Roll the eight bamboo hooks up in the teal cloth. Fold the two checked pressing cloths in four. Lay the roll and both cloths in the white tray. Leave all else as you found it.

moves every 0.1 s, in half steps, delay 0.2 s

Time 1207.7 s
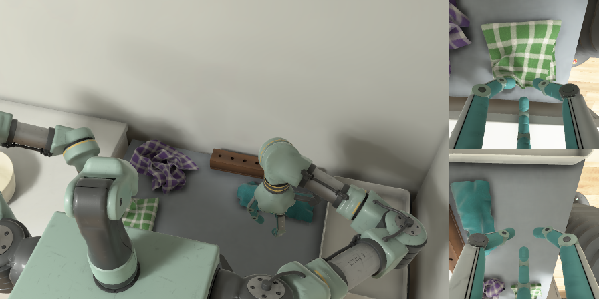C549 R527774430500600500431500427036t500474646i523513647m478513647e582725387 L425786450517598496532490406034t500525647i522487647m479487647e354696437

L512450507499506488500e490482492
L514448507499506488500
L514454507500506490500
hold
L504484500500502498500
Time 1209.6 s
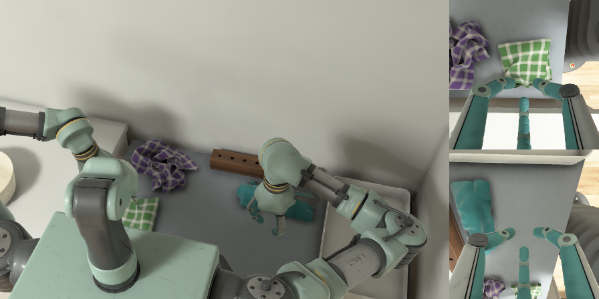C549 R527774430500600500431500427036t500474646i523513647m478513647e582725387 L429776452523597494527488404034t500525647i522487647m479487647e352691436

L550542510507500524500
L540542508507500524500
L528540505507500522500
L516540505505500518500
L508538504503500514500
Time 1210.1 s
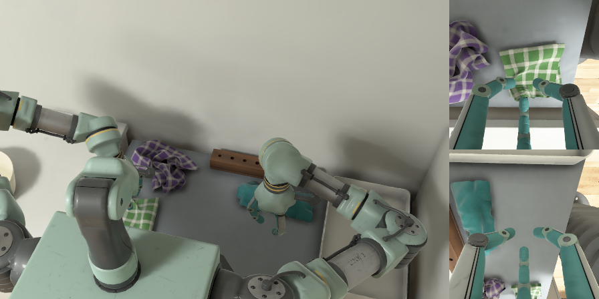C549 R527774430500600500431500427036t500474646i523513647m478513647e582725387 L437785454507600498528496404034t500525647i522487647m479487647e370693446

L502536504504500510500
L498528504504500508500
L494518502
L490510502
L484504503
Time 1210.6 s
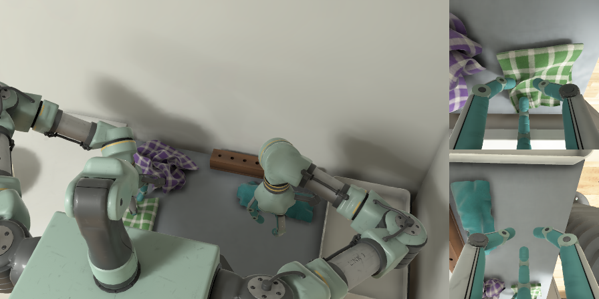C549 R527774430500600500431500427036t500474646i523513647m478513647e582725387 L437792456501600500528499404034t500525647i522487647m479487647e377696449

L478500505
L476500505
L476498505
L476498505
L476498507
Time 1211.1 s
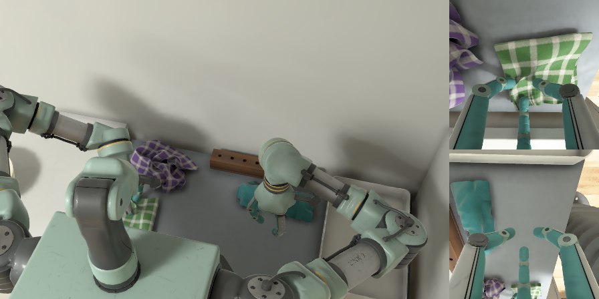C549 R527774430500600500431500427036t500474646i523513647m478513647e582725387 L433793457500600500528500404034t500525647i522487647m479487647e374696448

L478498507
L478498505
L482496503
L486496503
L492488504
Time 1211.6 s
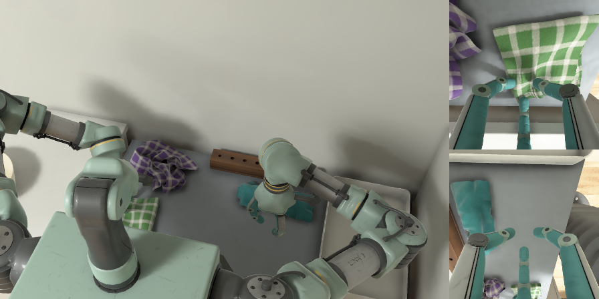C549 R527774430500600500431500427036t500474646i523513647m478513647e582725387 L429793458500600500528500404034t500525647i522487647m479487647e370696446

L498478504
L500460504
L502450504
L502458504
hold
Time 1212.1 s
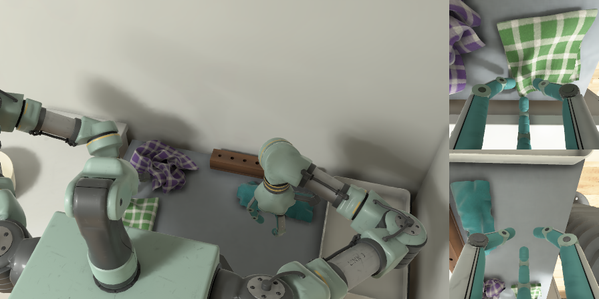C549 R527774430500600500431500427036t500474646i523513647m478513647e582725387 L428787460500600500528500404034t500525647i522487647m479487647e369692446

hold
hold
hold
hold
L510476502500504500500
L520454509500510500500
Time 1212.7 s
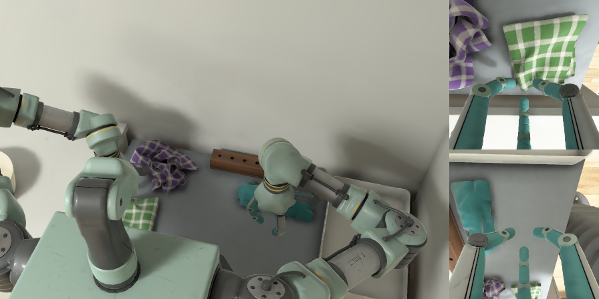C549 R527774430500600500431500427036t500474646i523513647m478513647e582725387 L428785460500600500528500404034t500525647i522487647m479487647e369691445

L529438515500514500500
L535438516500516502500
L541448518500516500500
L543462518500516500500
L547476522500518500500
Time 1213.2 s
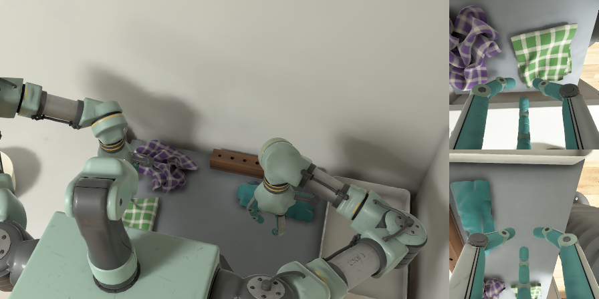C549 R527774430500600500431500427036t500474646i523513647m478513647e582725387 L434775463500600500520500402034t500525647i522487647m479487647e373684447

L551488522500520500500t500499500i499500500m500501500
L557494525500520500500
L561498525500520500500
L565498527500520500500
L569498529500522500500t500499500i499501500m501500500
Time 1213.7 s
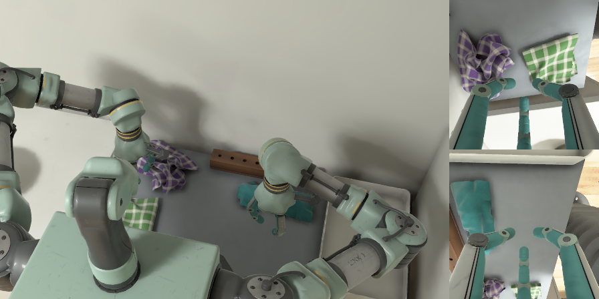C549 R527774430500600500431500427036t500474646i523513647m478513647e582725387 L445773468500600499506499400033t500524647i521487647m479488647e384683450

L575498531502522500500
L579498532502522500500
L585498532502520498500
L583496532500518498500
L561496523500514498500
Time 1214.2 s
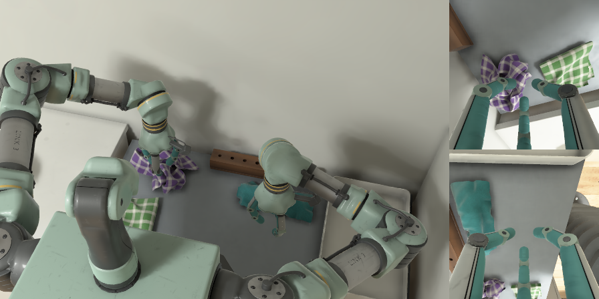C549 R527774430500600500431500427036t500474646i523513647m478513647e582725387 L462773476500600500490500401031t500523647i520488647m479488647e400685453

hold
hold
hold
hold
hold
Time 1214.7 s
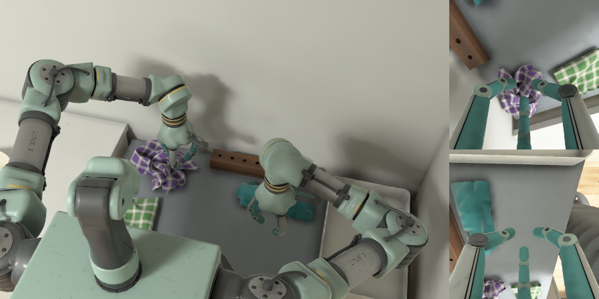C549 R527774430500600500431500427036t500474646i523513647m478513647e582725387 L468773478500600499485500401031t500523647i520488647m479488647e408686453

hold
hold
L496498500
hold
hold
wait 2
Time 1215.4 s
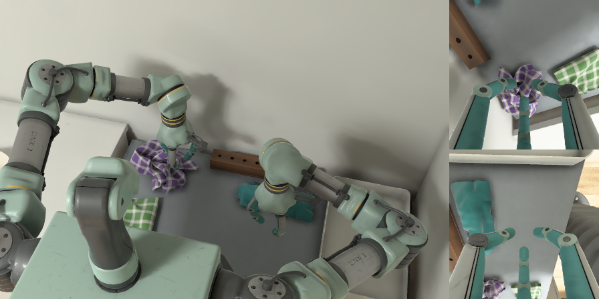C549 R527774430500600500431500427036t500474646i523513647m478513647e582725387 L468773478500600500485500401031t500523647i520488647m479488647e407686453

L506508510500494500500
L513520523500488500500
L521532531500482500500
L521536531500480500500
L519536527502480500500
L513534525502480500500
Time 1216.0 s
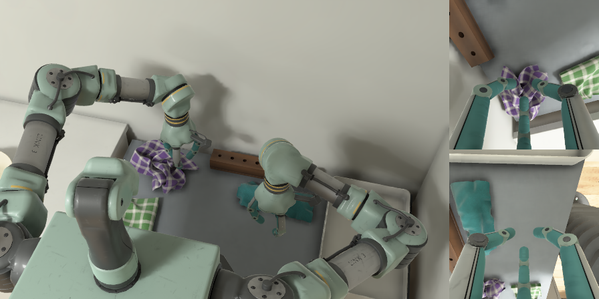C549 R528774430500600500431500427036t500474646i523513647m478513647e582725387 L471778484500600499495499400031t500523647i520488647m479488647e412691454

L509534522502480500500
L507536518500480500500
L505538514500484500500
L501538512
L500536508502492500500
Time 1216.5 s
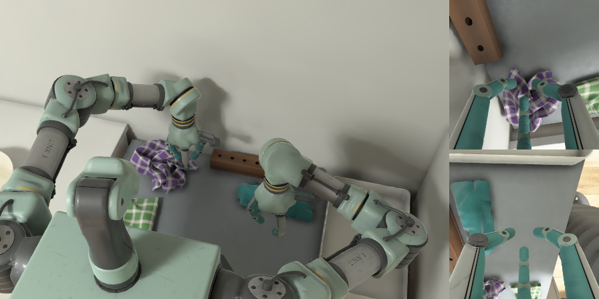C549 R527774430500600500431500427036t500474646i523513647m478513647e582725387 L473785488500600499507499400031t500523647i520488647m479488647e418698453

L498532506
L498526502
L496522500
L498518498
L498514498
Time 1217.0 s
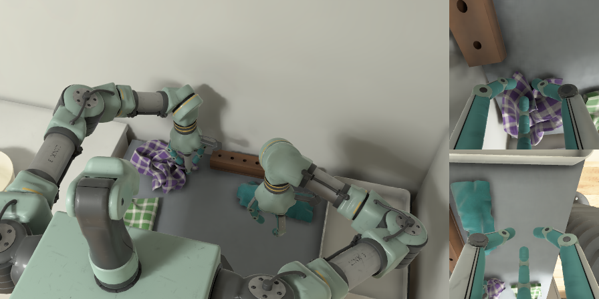C549 R528774430500600500431500427036t500474646i523513647m478513647e582725387 L473793489500600500511500401031t500523647i520488647m479488647e420703453

L498510498
hold
hold
hold
hold
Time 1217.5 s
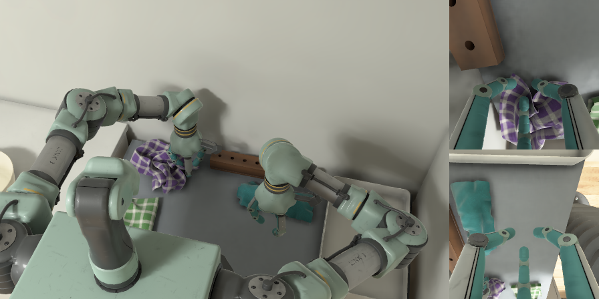C549 R528774430500600500431500427036t500474646i523513647m478513647e582725387 L473795489500600500511500401031t500523647i520488647m479488647e421705452

hold
hold
L498498496
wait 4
L496500498
L496502498
L496504498
L498504498t500498499i497502499m502502499
L498506498t500494498i492504497m507504497
Lt500498499i498501499m502501499
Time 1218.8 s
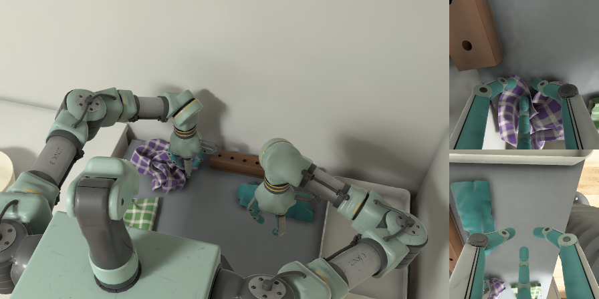C549 R528774430500600500431500427036t500474646i523513647m478513647e582725387 L473795489500600500511500401030t500523647i520489647m480488646e421706452

L496502498t500492497i490506496m510506496
Lt500485493i482510489m518511490
Lt500481490i477513484m523513485
L496498498t500491496i489506494m511506494
L498500498t500497500i498502501m502502500
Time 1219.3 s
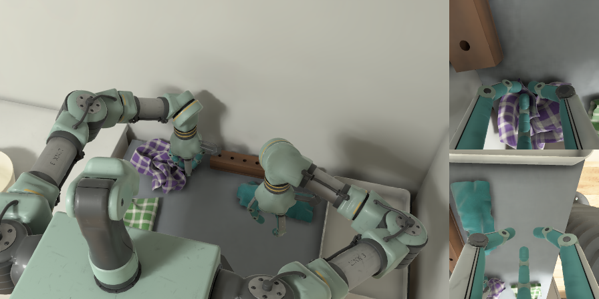C549 R528774430500600500431500427036t500474646i523513647m478513647e582725387 L473796489500600500511500401000t500511642i505496639m494496640e421706452

Lt500500502i501500503m499500502
L498502498t500501501i503499503m498499502
Lt500501501i504498503m498498502
Lt500501501i504498503m498498502
Lt500502502i505498503m498499502
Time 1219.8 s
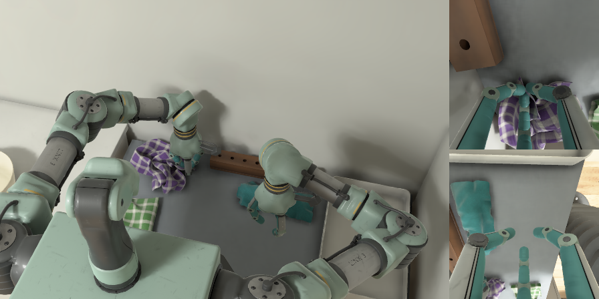C549 R528774430500600500431500427036t500474646i523513647m478513647e582725387 L473796490500600500511500401004t500512643i506496642m491495643e421706452

Lt500504502i505497502m496498502
L496502498t500504502i503498502m497499502
Lt500500501i497502499m502502499
Lt500496499i493504497m507504497
Li493504496
L496502498500498500500t500491496i488507493m512507493
L496502500t500490496
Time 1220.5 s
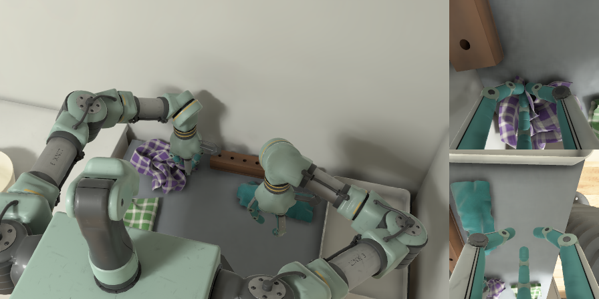C549 R528774430500600500431500427036t500474646i523513647m478513647e582725387 L473796489500600500511500401001t500511644i506496643m494496643e421706452

Lt500484491i481512486m518511486
L494502500t500482489i478513482m520512483
Lt500480488i477514481m522513482
L494502500i476515480m522513481
Lm522514481
hold
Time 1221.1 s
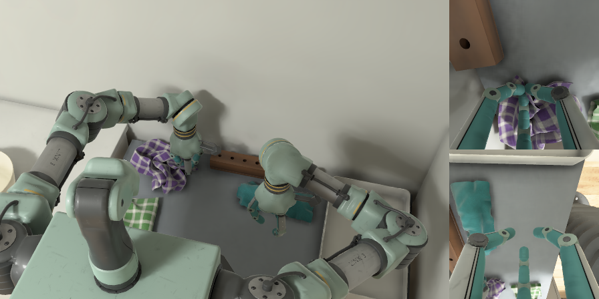C549 R528774430500600500431500427036t500474646i523513647m478513647e582725387 L473796490500600500511500401000t500509644i505496643m495496642e421707452

L494502500
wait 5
L496494498
L494488498500498500500
L494480498
L496476496500496500500
L496472494502496500500
L494472494502494500500
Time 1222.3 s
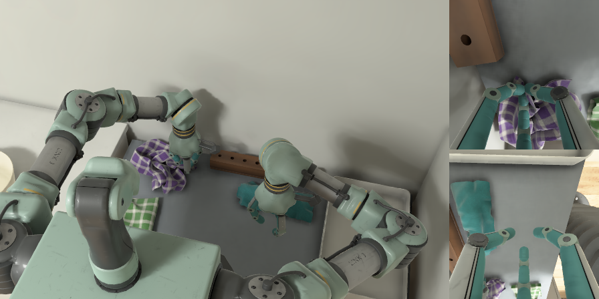C549 R527774430500600500431500427036t500474646i523513647m478513647e582725387 L472794490500600500512500401000t500509644i505496643m495496642e420705453

L492470496500484498500
L492472494500470498500
L492472492500460500500t500480487
L490470492500458500500
L488466491500456500500
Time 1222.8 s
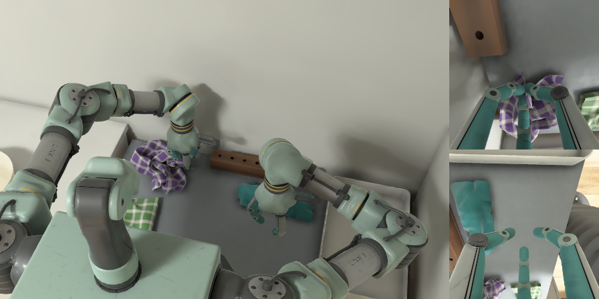C549 R528774430500600500431500427036t500474646i523513647m478513647e582725387 L471789489500600500526500403000t500509644i505496643m495496642e417701453

L486466489500456500500
L486466489500456500500
L484466489500456500500
L483466487500456500500
L483466487500458500500
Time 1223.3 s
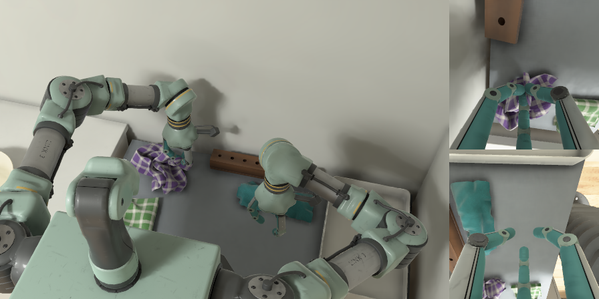C549 R528774430500600500431500427036t500474646i523513647m478513647e582725387 L470783488500600500552500415000t500509644i505496643m495496642e413696454

L488474489500470500500
hold
L496494496m523513481
hold
hold
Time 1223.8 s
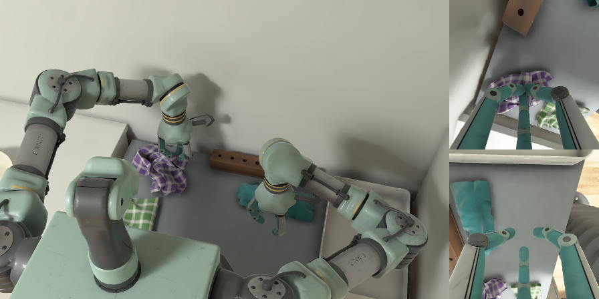C549 R527774430500600500431500427036t500474646i523513647m478513647e582725387 L467779486500600500570500428000t500509644i505496643m495497642e410693454

R490496504500506500500 L494494496498488498500
R482496507500514500500 L490490494498474498500
R473496511500518500500 L486488493498462496500
R471498513500520500500 L484488493498458496500
R471498515502520500500 L482488495498456496500
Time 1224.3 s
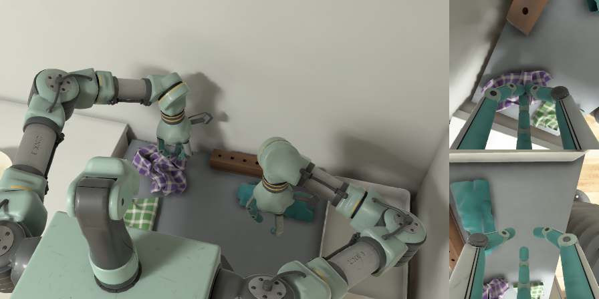C549 R526774431500600500427500431036t500474646i523513647m478513647e581725389 L466778486501600499577499437000t500509644i505496643m494497643e408692454

R471498515502520500500 L482488493498458496500
R471496515500520500500 L482486493498458496500
R471496515500520500500 L480486495498458496500
R471496515500520500500e473504527 L480486495498456496500
R471498517500522500500 L478488497496456496500
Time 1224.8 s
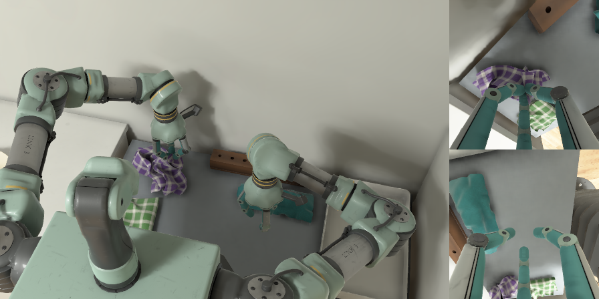C549 R520774435500600500418500442036t500474646i523513647m478513647e577724394 L463776485504600499593496463000t500509644i504496643m494497643e402692454

R471498517500522500500 L480488495496458498500
R471498517500520500500 L478488495496458498500
R471496519500520500500 L478488495496456496500
R469496519500520500500 L474486497494454496500
R469496519500520500500 L472486499494452494500
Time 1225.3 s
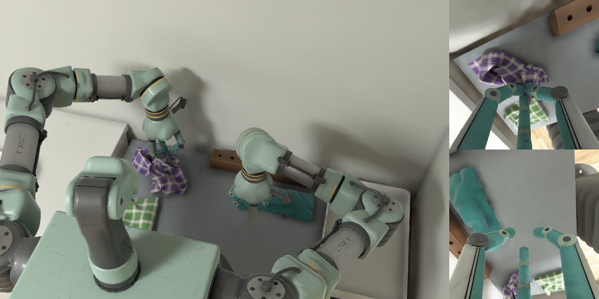C549 R514774439500600500410500457036t500474646i523513647m478513647e572724400 L459773484507600498600493496000t500509644i504496643m494497643e396691453

R469498519502520500500t500501500i499499500 L470486499492452496500
R471498519502518500500 L468486499492452496500
R471498521500518500500 L468486499492452496500
R471498521500518500500 L468486499492452494500
R469498521500520500500 L470486501492452494500
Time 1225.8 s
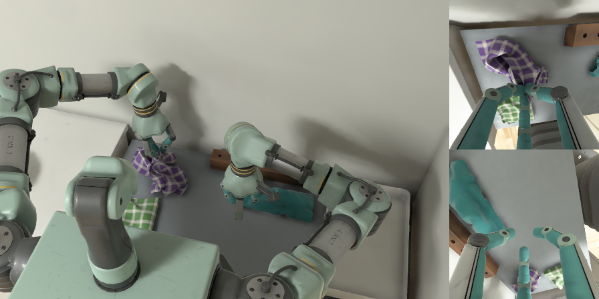C549 R507774444500600500405500469035t500475646i522512647m478513647e567722405 L453771485512599496595490531000t500509644i504496643m494498643e388691452

R469498521500520500500 L472488501492452494500
R469498523502520500500m501500500 L474490501492452496500
R471498523502520500500 L476492499492454496500
R471500523500520500500 L478494501492458498500
R471500523500520500500 L482494501492460498500
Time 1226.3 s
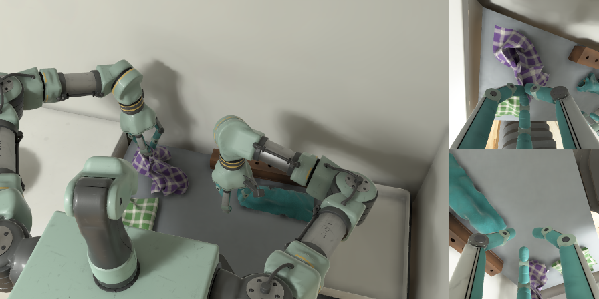C549 R501774449500600500401500483035t500475646i522512647m478513647e561721410 L447769485517598495579489561000t500509644i503495643m493498643e381692450

R469498525500518500500e461504522 L482494501492462500500
R469498525502518500500 L482494499492462500500
R469498527500518500500i498499499m501499499 L482496499492462498500
R469500525500520500500t500501500i499500500m501499500 L484496499492462498500
R469498527500520500500 L486496499492462498500
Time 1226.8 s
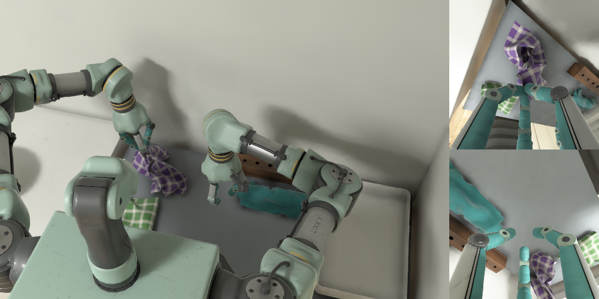C549 R495775454500600500400500496034t500475646i521512647m479512646e553721414 L443769486520598495559492581000t500509644i503495642m493498643e376693449

R469498527502520500500 L488496499492464498500
R469498527502520500500 L488496499490462498500m525512480
R469500527502520500500 L488496499490462498500
R471500527500518500500 L490496500492464500500
R479500519 L494496498494474500500
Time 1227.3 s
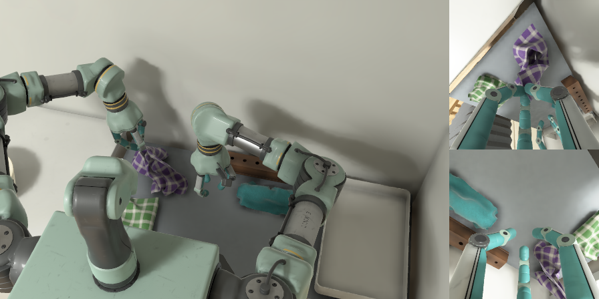C549 R489775460500600500400500509033t500476646i521512647m479512647e546720418 L441769486523597494538497593000t500509644i503495642m493498643e373694447

R490498508500506500500 L498496498
hold
hold
hold
hold
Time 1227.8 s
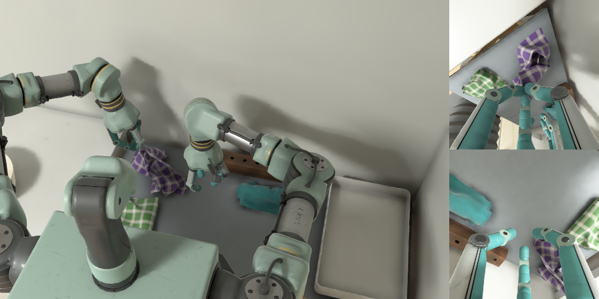C549 R486775462500600500401500515032t500476646i521512647m479512647e542719419 L440769487524597494527499596000t500509644i502495642m493499643e372695447

hold
hold
R504496498 L504498498
hold
hold
L502496496
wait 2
R500498496
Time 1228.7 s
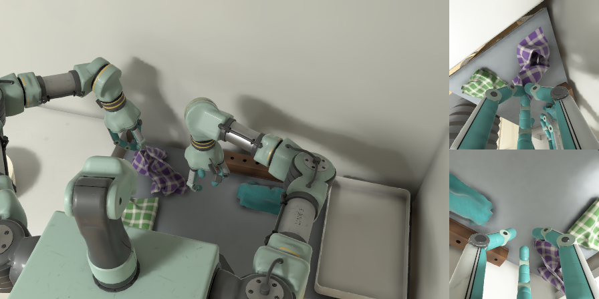C549 R486775462500600500401500515032t500476646i521512647m479512647e542719419 L440769487524597494527499596000t500509644i502495642m493499643e372695447

R496502500500502500500
R488508505500504500500
R479514513500506500500
R473518517502508500500
R471518517502508500500
R471518517502510502500
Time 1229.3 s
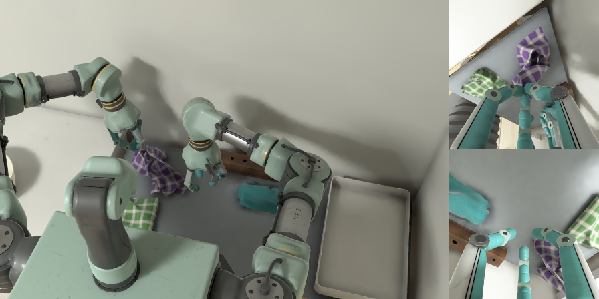C549 R483778465500600500402500518032t500476646i521512647m479512647e539720420 L440769487524597494527499596000t500509644i502495642m493499643e372695447

R471518517500510500500
R473518517500508500500
R471518517500508500500
R473518517502508500500
R475514513
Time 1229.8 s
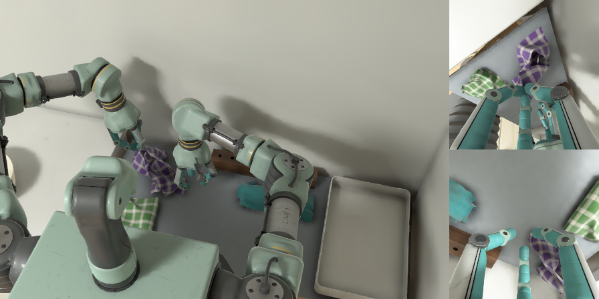C549 R477782469500600500403500524032t500476646i521512647m479512647e530723422 L440769487524597494527499596000t500509644i502495642m493499643e372695447

R486508507502504500500
hold
hold
hold
R498506500500502500500i499499499m501499499
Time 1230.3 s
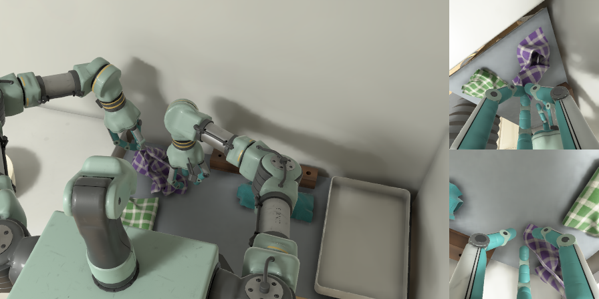C549 R474784470500600500404500527032t500476646i521512647m479512647e526724422 L440768487524597494527499596000t500509644i502495642m493499643e372695447

R494514502t500501500i499499500m501500500
R490522504500504500500
R490522504500504500500t500499500
R492522502500504500500t500503499i495497498m504497498
R494520500500504500500t500501500i499500500m500499500
R496518500
